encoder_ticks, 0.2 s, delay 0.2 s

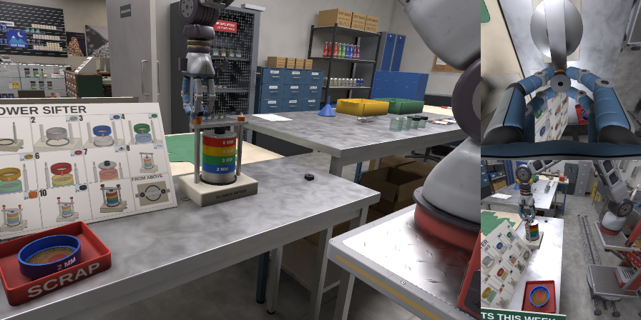R joints -13 39 82 0 59 -164, 869 139 256, 0 0 -100, -100 5 0, 16, tips 18 -17 147, 18 16 147, -18 15 147, -18 -16 147. Torso joints 482. Base. Camera 114 541 382, 77 -57 -29, -58 -81 6
1905,2489,2985,2049,2717,178,16,18,-17,147,18,16,147,-18,15,147,-18,-16,147,482,0,0,2048

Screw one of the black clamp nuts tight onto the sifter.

1905,2488,2986,2047,2716,787,0,18,-6,143,18,2,141,-18,2,141,-18,-2,141,482,0,0,2048
